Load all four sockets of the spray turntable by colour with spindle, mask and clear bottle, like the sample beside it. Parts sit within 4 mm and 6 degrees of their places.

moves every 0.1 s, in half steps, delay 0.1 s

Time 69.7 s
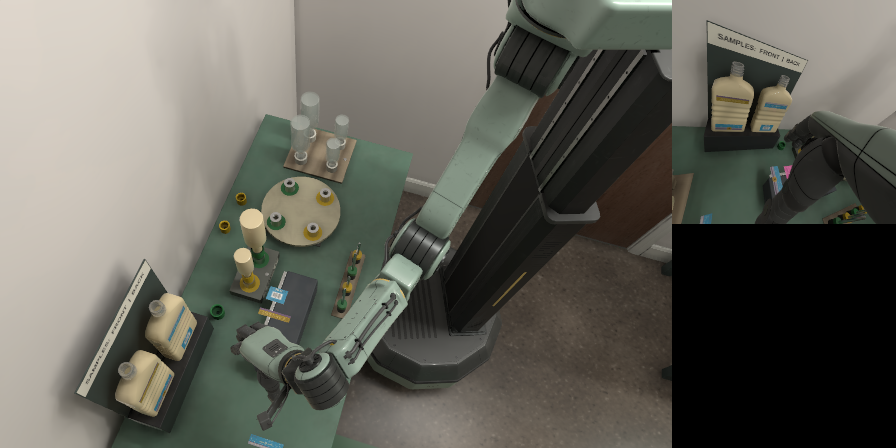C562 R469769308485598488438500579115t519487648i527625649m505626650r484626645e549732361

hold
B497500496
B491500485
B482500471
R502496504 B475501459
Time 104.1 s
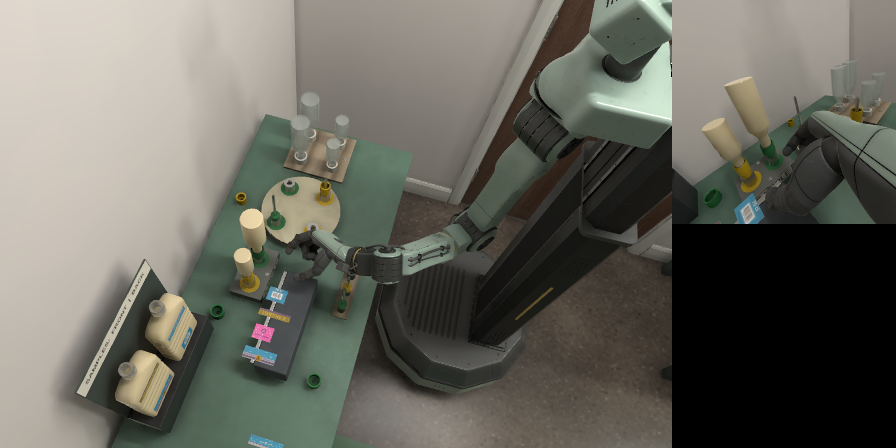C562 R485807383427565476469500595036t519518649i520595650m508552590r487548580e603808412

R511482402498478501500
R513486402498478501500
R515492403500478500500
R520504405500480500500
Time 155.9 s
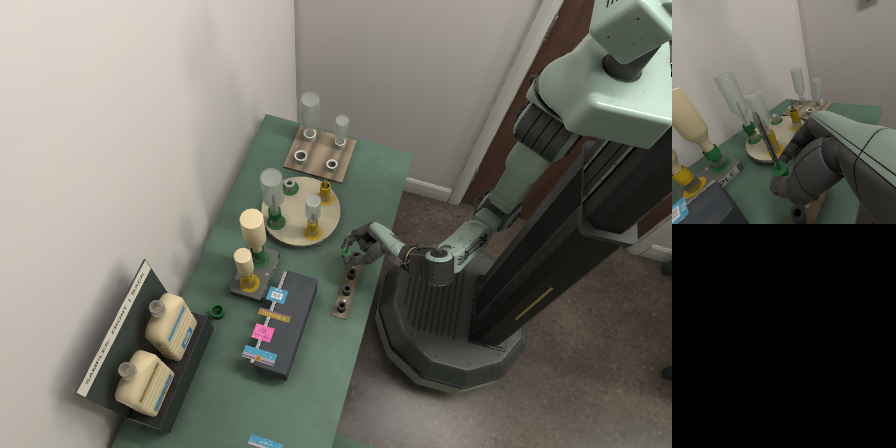C562 R519810399424565493491500600010t519534649i522573651m508554576r486552568e624809429

R479466593503524501500
R472466591500514500500
R467468585500504500500
R465470577503496501500
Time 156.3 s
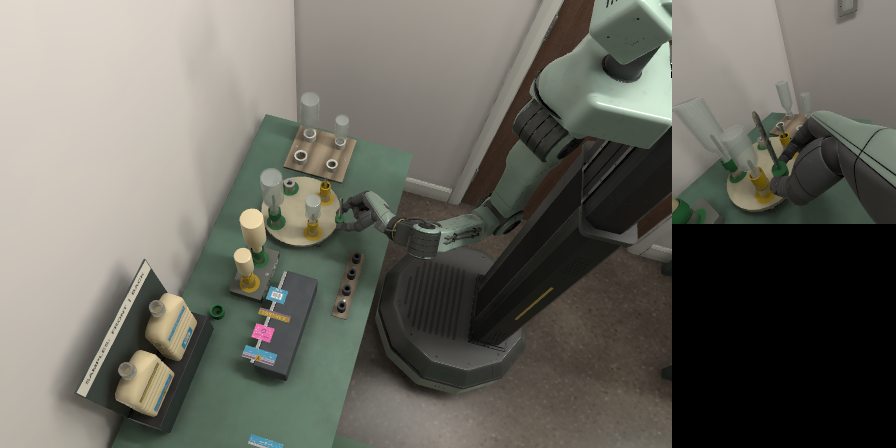C562 R514803419424565503504500600010t519534649i522573651m508554576r486552568e624809426

R464476569503488501500
R460480560501482502500
R458482554501480502500
R456486553501478502500
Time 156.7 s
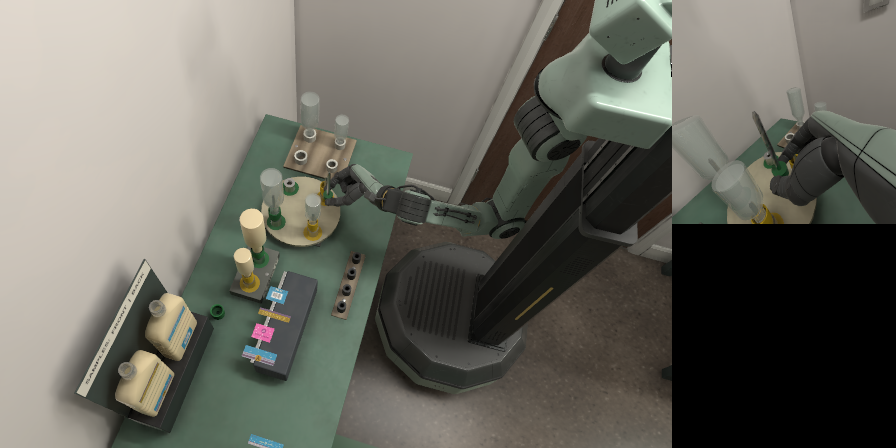C562 R505798434425565495493500600010t519534649i522573651m508554576r486552568e625809423

R452490550501476502500
R452494548501474502500
R447502547501472502500
R443508547501470502500
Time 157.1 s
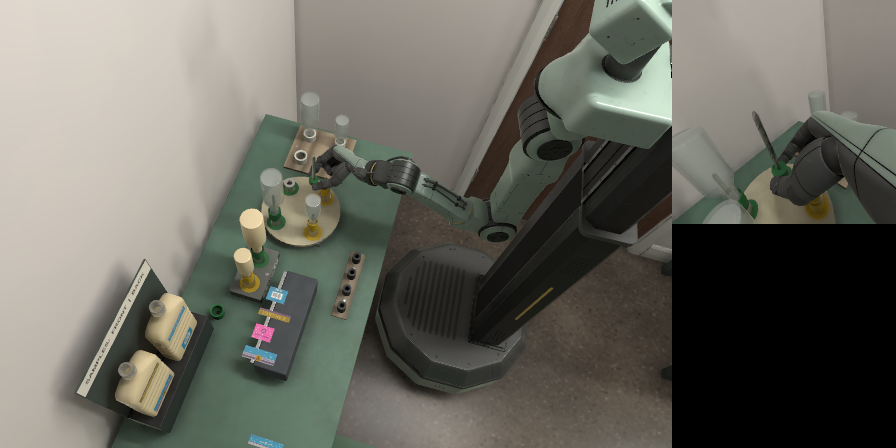C562 R495797444427565480474500596010t519534649i522573651m508554576r486552568e621809420

R440520550501468502500
R438538553501468502500
R449550547501474502500
R464554535501484502500
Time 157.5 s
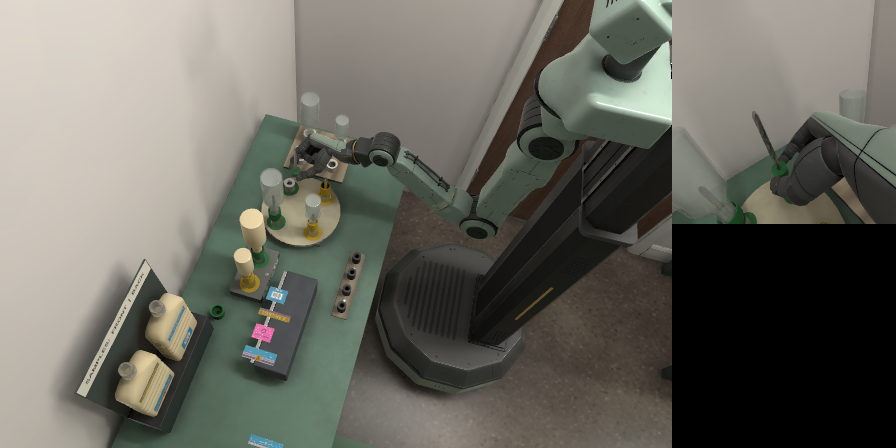C562 R482803454434565463451500587010t519534649i522573651m508554576r486552568e610809423

R480548520500492500500
R490538508500496500500
R496524501
hold
